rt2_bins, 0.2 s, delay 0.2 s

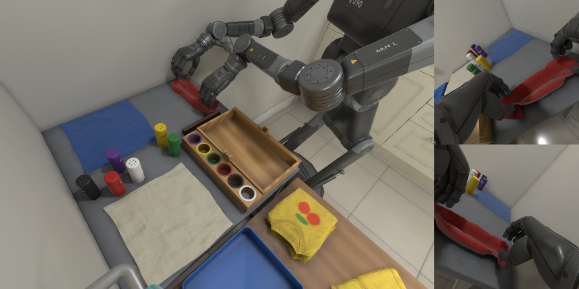R 525 -281 55, 37 16 -91, 84 36 41, 32, tips 15 23 124, 21 71 125, 4 71 125, -12 71 122, -28 73 109. L 461 -129 53, 9 -10 -99, -94 -33 -5, 23, tips 15 -28 124, 21 -66 126, 4 -66 125, -13 -66 122, -27 -68 109. Base. Camera 675 500 608, -25 -57 -78, -95 30 8

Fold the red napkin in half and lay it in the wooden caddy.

0 135 130 134 128 128 128 149 128 127 128 128 129 128 128 130 128 128 129 128 128 129 128 133 130 134 124 126 125 192 128 128 128 128 128 128 128 128 128 128 128 128 128 127 128 128 128 128
